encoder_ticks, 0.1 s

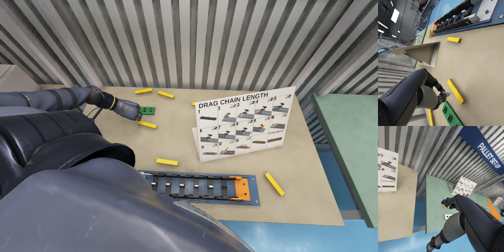R joints 79 98 -69 120 -98 64 -155, 441 -440 422, 0 0 -100, 100 0 0, 96, tips 15 -12 123, 21 106 124, 4 106 125, -13 107 122, -28 104 102. L joints -43 71 7 88 131 -42 -134, 338 485 91, 40 7 -91, -16 99 1, 0, tips 15 -39 124, 16 -53 125, 6 -44 63, -10 -42 57, -22 -41 51. Torso joints 917. Base. Camera 107 37 752, 43 28 -86, 55 -84 0
2950,3160,1267,3409,930,2782,283,96,15,-12,123,21,106,124,4,106,125,-13,107,122,-28,104,102,1563,2856,2123,3055,3541,1568,523,0,15,-39,124,16,-53,125,6,-44,63,-10,-42,57,-22,-41,51,917,0,0,2048

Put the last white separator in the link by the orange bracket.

2950,3160,1266,3408,930,2781,283,96,15,-12,123,21,106,124,4,106,125,-13,107,122,-28,104,102,1599,2876,2049,3143,3496,1590,532,0,17,-51,119,19,-41,121,6,-45,62,-10,-42,56,-21,-42,51,917,0,0,2048
